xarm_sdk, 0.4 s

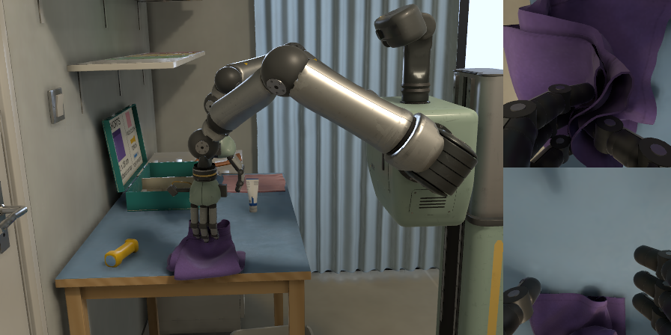R 532 -237 937, -1 1 -100, -100 3 1, 79, tips 0 -49 145, 23 47 147, 0 48 146, -23 47 147. L 560 -31 869, 1 -3 -100, -14 -99 3, 1, tips 0 3 142, 23 -3 145, 0 -16 149, -23 -3 144. Base. Camera 439 1238 1352, 0 -97 -24, -100 0 -3
right.set_servo_cartesian([531.8, -237.1, 937.0, 179.5, 0.3, -91.7])
right.set_gripper_position(533)
right.move_thumb(0.0, -49.2, 145.2)
right.move_index(23.0, 47.2, 146.5)
right.move_middle(0.0, 47.5, 146.4)
right.move_ring(-23.0, 47.2, 146.6)
left.set_servo_cartesian([560.4, -30.7, 868.7, 178.2, -0.8, -8.0])
left.set_gripper_position(9)
left.move_thumb(0.0, 3.0, 141.7)
left.move_index(23.0, -3.4, 144.7)
left.move_middle(0.0, -16.0, 148.7)
left.move_ring(-23.0, -2.6, 144.4)
base.move(0.0, 0.0, 0.0)

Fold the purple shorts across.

right.set_gripper_position(535)
right.move_thumb(0.0, -49.7, 145.2)
right.move_index(23.0, 47.4, 146.5)
right.move_middle(0.0, 47.9, 146.4)
right.move_ring(-23.0, 48.0, 146.4)
left.set_servo_cartesian([557.5, -44.3, 851.0, 181.2, -0.8, -9.4])
left.set_gripper_position(0)
left.move_thumb(0.0, -5.5, 137.1)
left.move_index(23.0, -0.4, 143.7)
left.move_middle(0.0, -0.1, 142.8)
left.move_ring(-23.0, 0.4, 143.4)
